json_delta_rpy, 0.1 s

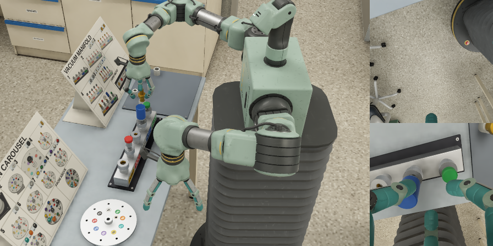R 468 -220 1047, 0 0 -100, -84 -55 0, 41, tips 0 -29 147, 24 14 147, -25 14 147. L 326 360 1162, 0 0 -100, 0 -100 0, 142, tips 0 82 147, 71 -41 147, -71 -41 147. Base. Camera 298 1178 2190, 0 -73 -68, -100 -1 1

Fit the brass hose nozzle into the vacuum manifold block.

{"right": {"position": {"x": 1.8, "y": -21.8, "z": -1.2}, "rotation": {"roll": 0.0, "pitch": 0.0, "yaw": -3.3}, "index": {"index_x": 0.9, "index_y": 0.1, "index_z": 0.2}}, "left": {"position": {"x": 0.0, "y": -0.4, "z": 0.1}}}
